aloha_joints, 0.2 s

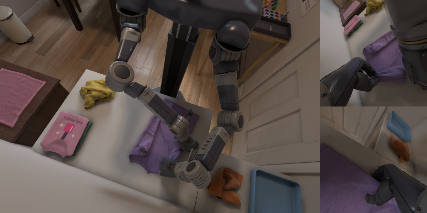R joints -20 86 -114 58 102 -44 -6, 413 209 805, -4 -24 -97, 15 96 -24, 56, tips 15 12 124, 21 83 125, 4 84 125, -13 84 122, -27 83 111. L joints 30 62 -56 61 70 -93 -67, 561 191 863, -1 22 -97, -5 97 22, 2, tips 16 -40 123, 21 -57 125, 4 -57 125, -12 -52 122, -28 -55 109. Torso joints 547. Base. Camera 628 104 1615, -41 -9 -91, -37 92 7
[0.532, 1.079, -0.972, 1.072, 1.230, -1.617, -1.164, 0.02, 0.016, -0.040, 0.123, 0.021, -0.057, 0.125, 0.004, -0.057, 0.125, -0.012, -0.052, 0.122, -0.028, -0.055, 0.109, -0.342, 1.497, -1.995, 1.006, 1.784, -0.773, -0.109, 0.59, 0.015, 0.012, 0.124, 0.021, 0.083, 0.125, 0.004, 0.084, 0.125, -0.013, 0.084, 0.122, -0.027, 0.083, 0.111, 0.547, 0.000, 0.000, 0.000]

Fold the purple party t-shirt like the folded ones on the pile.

[0.532, 1.079, -0.972, 1.072, 1.230, -1.617, -1.165, 0.00, 0.016, -0.047, 0.121, 0.021, -0.053, 0.124, 0.004, -0.055, 0.124, -0.012, -0.052, 0.122, -0.028, -0.055, 0.109, -0.305, 1.506, -2.002, 1.056, 1.766, -0.762, -0.092, 0.55, 0.015, 0.013, 0.124, 0.021, 0.082, 0.125, 0.004, 0.083, 0.125, -0.013, 0.081, 0.122, -0.028, 0.083, 0.109, 0.547, 0.000, 0.000, 0.000]
